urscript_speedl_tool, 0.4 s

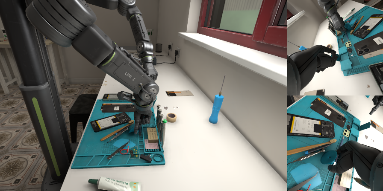R -18 407 507, -16 93 -34, 13 36 92, 18, tips 12 17 104, 13 59 105, 5 37 62, -8 34 56, -18 32 50. L 25 338 782, -5 100 -1, -38 -1 92, 0, tips 28 -65 79, 24 -89 104, 5 -33 54, -8 -32 49, -18 -31 46. Base. Camera 1180, 1 45 89, 100 -2 0

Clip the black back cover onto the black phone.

speedl(in_tool([0.002, -0.003, 0.003, -0.33, 0.01, 0.20]), a=5) # right
rq_move(185) # right
set_thumb([0.000, 0.000, 0.000]) # right
set_index([0.000, 0.003, 0.000]) # right
set_middle([0.000, 0.000, 0.000]) # right
set_ring([0.000, 0.000, 0.000]) # right
set_little([0.000, 0.000, 0.000]) # right
speedl(in_tool([0.000, -0.001, 0.000, 0.00, 0.00, 0.00]), a=5) # left
rq_move(255) # left
set_thumb([0.000, 0.000, 0.000]) # left
set_index([0.000, 0.000, 0.000]) # left
set_middle([0.000, 0.000, 0.000]) # left
set_ring([0.000, 0.000, 0.000]) # left
set_little([0.000, 0.000, 0.000]) # left
set_base([0.000, 0.000, 0.000])
